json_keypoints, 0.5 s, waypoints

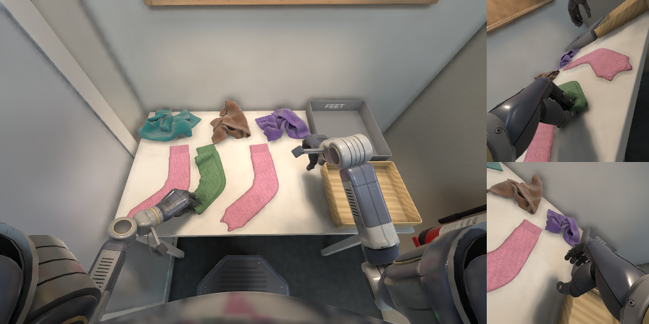R 466 -219 944, 0 0 -100, 100 1 0, 50, tips 15 14 125, 21 79 126, 4 79 125, -13 80 122, -27 82 110. L 345 181 822, 30 -28 -91, -67 62 -42, 2, tips 15 -35 126, 21 -52 126, 4 -51 127, -13 -48 122, -28 -49 109. Base. Head 0 58. Camera 100 0 1509, 53 0 -85, 0 -100 0
{"right": {"points": [465.0, -218.5, 1063.8, 430.3, -218.9, 943.7, 500.7, -218.1, 944.0], "thumb": [14.6, 13.9, 124.7], "index": [21.4, 79.3, 125.8], "middle": [4.3, 79.4, 125.2], "ring": [-12.6, 79.7, 121.8], "little": [-27.4, 81.6, 109.7]}, "left": {"points": [308.9, 215.0, 931.4, 338.0, 187.8, 817.7, 352.9, 174.2, 826.9], "thumb": [15.2, -34.6, 125.6], "index": [21.4, -52.5, 126.3], "middle": [4.1, -51.0, 126.8], "ring": [-12.8, -47.5, 121.5], "little": [-27.6, -48.7, 109.4]}, "base": [0.0, 0.0, 0.000], "head": [-0.001, 1.012]}

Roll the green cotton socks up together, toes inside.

{"right": {"points": [464.7, -218.6, 1063.9, 430.3, -219.0, 943.7, 500.4, -218.1, 944.1], "thumb": [14.6, 14.0, 124.7], "index": [21.4, 79.4, 125.8], "middle": [4.4, 79.5, 125.1], "ring": [-12.6, 79.7, 121.7], "little": [-27.3, 81.8, 109.7]}, "left": {"points": [309.7, 214.7, 927.1, 339.3, 186.8, 813.8, 352.7, 174.5, 822.1], "thumb": [16.2, -54.9, 118.7], "index": [20.2, -42.0, 122.4], "middle": [4.4, -43.7, 122.9], "ring": [-12.7, -48.1, 121.9], "little": [-27.5, -48.6, 109.4]}}
